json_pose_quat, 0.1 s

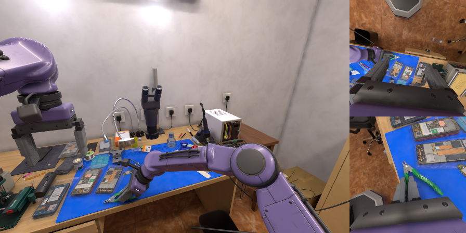R 618 23 19, 17 66 -74, 98 -22 3, 9. L 516 137 312, 0 0 -100, 0 100 0, 94. Camera 138 -31 520, 89 -31 -34, -33 -94 0
{"right": {"position": [0.618, 0.023, 0.019], "rotation": [0.216, -0.724, -0.587, -0.293], "gripper": 0.009}, "left": {"position": [0.516, 0.137, 0.312], "rotation": [0.000, 0.000, 1.000, 0.000], "gripper": 0.094}}

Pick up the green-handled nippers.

{"right": {"position": [0.618, 0.023, 0.018], "rotation": [0.214, -0.724, -0.587, -0.292], "gripper": 0.028}, "left": {"position": [0.517, 0.137, 0.312]}}
